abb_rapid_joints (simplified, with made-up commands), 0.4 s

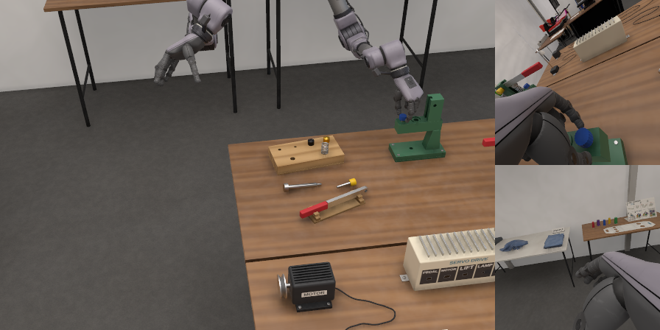R joints 60 0 81 136 103 -82, 722 -307 497, 69 -13 -71, -27 -96 -9, 96, tips 15 -12 123, 26 105 124, 5 106 125, -16 106 122, -40 102 103. L joints 11 23 96 6 -74 29, 533 450 173, 0 -1 -100, -89 -45 0, 18, tips 14 -24 124, 23 -71 125, 5 -43 69, -11 -40 61, -27 -38 55. Torso joints 570. Base. Camera 2187 -235 1330, -78 6 -62, 11 99 -4
T_ROB_R: MoveAbsJ [59.6,0.0,80.8,135.6,103.4,-82.4], v10, fine, tool0;
T_ROB_R: g_MoveTo 96.0;
T_ROB_R: Set_thumb [15.0,-12.1,123.1];
T_ROB_R: Set_index [25.9,105.4,124.4];
T_ROB_R: Set_middle [5.0,106.3,125.3];
T_ROB_R: Set_ring [-16.1,106.2,121.7];
T_ROB_R: Set_little [-39.7,102.0,103.2];
T_ROB_L: MoveAbsJ [11.3,23.2,95.7,6.5,-74.0,29.1], v10, fine, tool0;
T_ROB_L: g_MoveTo 18.4;
T_ROB_L: Set_thumb [14.0,-24.0,123.9];
T_ROB_L: Set_index [22.7,-71.5,125.3];
T_ROB_L: Set_middle [5.0,-43.3,69.4];
T_ROB_L: Set_ring [-11.4,-39.6,61.1];
T_ROB_L: Set_little [-27.1,-37.7,55.3];
Set_torso [570.5];
Set_base [0.0,0.0,0.0];

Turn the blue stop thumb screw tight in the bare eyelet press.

T_ROB_R: Set_thumb [15.0,-12.0,123.1];
T_ROB_R: Set_ring [-16.1,106.2,121.8];
T_ROB_L: MoveAbsJ [23.0,9.8,79.6,-27.0,-93.1,72.5], v400, fine, tool0;
T_ROB_L: g_MoveTo 6.4;
T_ROB_L: Set_thumb [14.7,-33.1,123.9];
T_ROB_L: Set_index [21.7,-62.3,125.6];
T_ROB_L: Set_middle [5.0,-43.3,74.4];
T_ROB_L: Set_ring [-11.4,-39.6,66.1];
T_ROB_L: Set_little [-27.1,-37.7,59.3];
